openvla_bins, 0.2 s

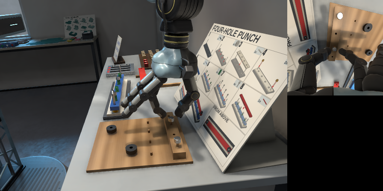R 75 41 604, -2 92 39, -99 4 -13, 23, tips 0 -24 176, 30 125 157, 0 22 178, -30 125 157. Base. Camera 360, -8 -91 -40

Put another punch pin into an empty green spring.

128 136 132 128 128 128 39 128 128 128 128 128 128 128 128 128 128 128 128 128 128 128
